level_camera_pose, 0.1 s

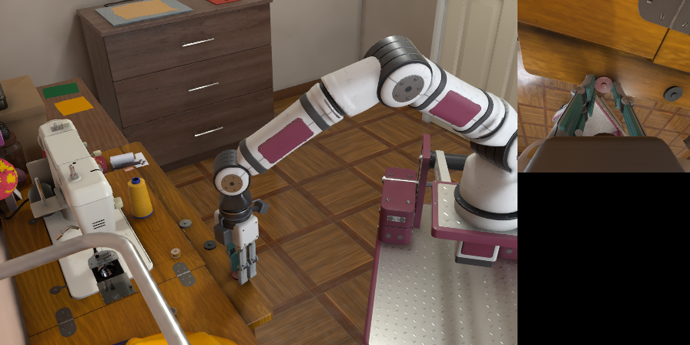R -80 777 835, 0 100 0, -69 -1 72, 29. Camera 795, -3 54 84, 100 5 0
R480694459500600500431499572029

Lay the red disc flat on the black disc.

R480695459500600501431499573001
